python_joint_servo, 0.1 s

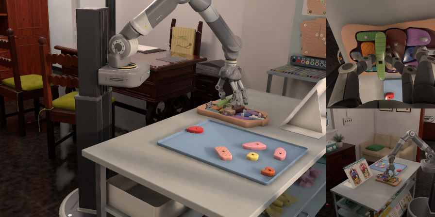R joints 8 40 31 103 -43 52 59, 584 147 907, 0 -1 -100, 82 -57 0, 22, tips 0 -24 175, 30 95 176, 0 21 178, -30 95 176. Torso joints 783. Base. Camera 596 -1759 1450, -17 93 -31, 98 19 4
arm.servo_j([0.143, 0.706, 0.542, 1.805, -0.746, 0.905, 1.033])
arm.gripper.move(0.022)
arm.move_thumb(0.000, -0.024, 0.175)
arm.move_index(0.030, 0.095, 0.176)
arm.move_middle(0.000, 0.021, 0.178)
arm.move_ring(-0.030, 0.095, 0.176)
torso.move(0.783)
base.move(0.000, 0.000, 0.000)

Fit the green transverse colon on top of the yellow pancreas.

arm.servo_j([0.151, 0.709, 0.547, 1.812, -0.742, 0.893, 1.025])
arm.gripper.move(0.007)
arm.move_thumb(0.000, -0.012, 0.171)
arm.move_index(0.030, 0.096, 0.176)
arm.move_middle(0.000, 0.001, 0.171)
